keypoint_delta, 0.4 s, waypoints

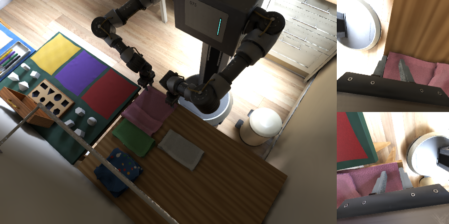R -218 1138 637, -3 100 -4, 60 5 80, 34. L -53 1141 512, -3 100 -4, -61 -5 -79, 34. Base. Camera 1949, -7 93 37, 100 8 0

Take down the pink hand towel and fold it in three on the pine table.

R501517503499501500499501500 L500514500500501500500501500 B500500500
